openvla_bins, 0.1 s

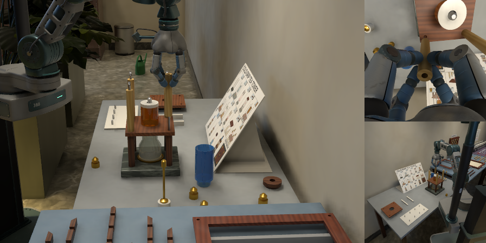R -41 -124 1544, -1 94 35, 73 -24 64, 15, tips 0 -18 156, 17 0 156, 0 16 156, -17 0 156. Base. Camera 1459, 0 -94 -35

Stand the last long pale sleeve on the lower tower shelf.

128 138 131 128 128 128 0 128 128 128 128 128 128 128 128 128 128 128 128 128 128 128
